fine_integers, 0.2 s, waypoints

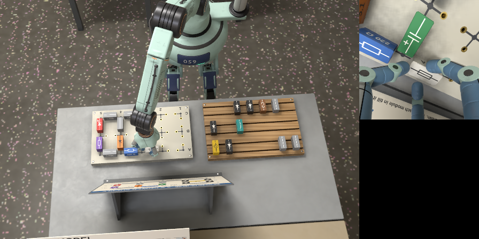R 492 -213 844, 0 1 -100, -1 100 1, 29, tips 0 -24 144, 21 8 145, -20 9 144. Base. Camera 1230 -128 2478, -46 2 -89, 7 100 -1
49182,-21309,84449,164,-31397,-117,2928,0,-2381,14443,2054,791,14471,-2031,870,14416,0,0,0

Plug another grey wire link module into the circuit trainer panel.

48114,-18381,87256,-602,-31305,-89,3384,0,-2577,14545,2304,1142,14572,-2280,1169,14516,15,-2,2
